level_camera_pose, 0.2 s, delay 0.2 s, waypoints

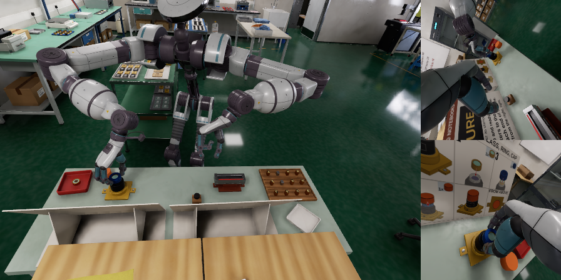R -357 725 627, 3 100 -1, -62 1 -79, 40, tips 21 26 153, 30 86 154, 6 86 154. L 37 614 680, 3 90 -43, 100 1 8, 23, tips 22 -28 154, 22 -88 155, 9 -54 92. Camera 826, 4 62 78, 100 -7 0
R411681407503600499438501421040t500500500i500500500m500500500 L509653420503590457600501508023t500500500i500500500m500500500

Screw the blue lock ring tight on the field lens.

R410682407501600500411501454025t503523495i499486496m500493498 L509653420502590457600501508023t501499500
